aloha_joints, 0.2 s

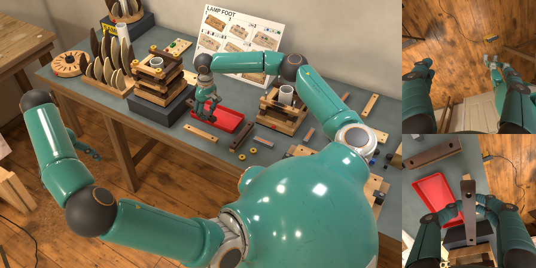R joints 107 38 -85 67 104 -86 -48, 562 -78 146, -1 -1 -100, -15 99 0, 18, tips 0 -18 145, 12 18 146, -12 18 146. L joints -6 137 19 77 135 -95 93, 401 458 358, 0 -1 -100, 0 -100 1, 126, tips 0 75 145, 12 -74 147, -12 -74 147. Torso joints 472. Base. Camera -316 449 1112, 60 -34 -73, -53 -84 -5
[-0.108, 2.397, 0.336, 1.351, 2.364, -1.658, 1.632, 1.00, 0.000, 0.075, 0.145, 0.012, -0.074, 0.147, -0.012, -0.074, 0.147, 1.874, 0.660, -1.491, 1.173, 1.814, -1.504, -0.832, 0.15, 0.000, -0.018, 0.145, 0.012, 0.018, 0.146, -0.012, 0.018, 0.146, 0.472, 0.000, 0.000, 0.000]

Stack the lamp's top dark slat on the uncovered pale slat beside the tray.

[-0.108, 2.396, 0.336, 1.351, 2.364, -1.658, 1.631, 1.00, 0.000, 0.075, 0.145, 0.012, -0.074, 0.147, -0.012, -0.074, 0.147, 1.801, 0.636, -1.520, 1.188, 1.767, -1.424, -1.008, 0.03, 0.000, 0.001, 0.137, 0.012, 0.003, 0.141, -0.012, 0.003, 0.141, 0.472, 0.000, 0.000, 0.000]
